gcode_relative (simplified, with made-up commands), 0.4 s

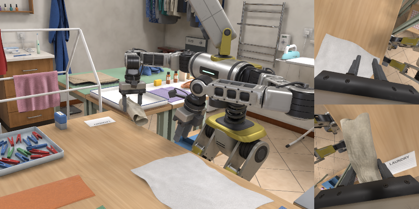R 362 -208 98, 1 0 -100, 99 -15 1, 57. L 359 164 113, 9 -32 -94, -97 -26 0, 34. Base. Camera 941 926 549, -50 -80 -32, -85 52 4

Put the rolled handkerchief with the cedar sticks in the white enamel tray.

T1 G91 G1 X-44.6 Y-84.5 Z-0.3 A-0.5 B0.2 C-12.0 S56.1
